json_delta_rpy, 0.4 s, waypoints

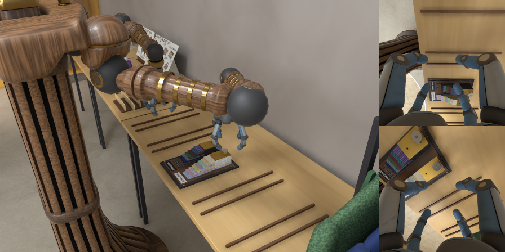R 535 -267 180, 1 0 -100, 15 -99 0, 99, tips 0 -59 179, 59 0 179, 0 59 179, -59 0 179. L 409 142 205, 0 0 -100, 73 68 0, 100, tips 0 60 179, 60 0 179, 0 -60 179, -60 0 179. Base. Camera -183 -1224 928, 42 76 -49, 86 -50 -4

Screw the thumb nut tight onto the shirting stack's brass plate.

{"right": {"position": {"x": -25.7, "y": -61.3, "z": 3.2}, "rotation": {"roll": -0.1, "pitch": 0.5, "yaw": -0.1}, "thumb": {"thumb_x": 0.0, "thumb_y": -0.4, "thumb_z": -0.1}, "index": {"index_x": 0.9, "index_y": 0.0, "index_z": -0.1}, "middle": {"middle_x": 0.0, "middle_y": 0.9, "middle_z": -0.1}, "ring": {"ring_x": -0.9, "ring_y": -0.1, "ring_z": -0.1}}, "left": {"position": {"x": 0.0, "y": -0.8, "z": 0.4}, "rotation": {"roll": 0.1, "pitch": 0.0, "yaw": 0.0}, "thumb": {"thumb_x": 0.0, "thumb_y": 0.2, "thumb_z": 0.0}, "index": {"index_x": 0.2, "index_y": 0.1, "index_z": 0.3}, "middle": {"middle_x": -0.2, "middle_y": -0.1, "middle_z": 0.2}, "ring": {"ring_x": 0.0, "ring_y": -0.6, "ring_z": 0.2}}}
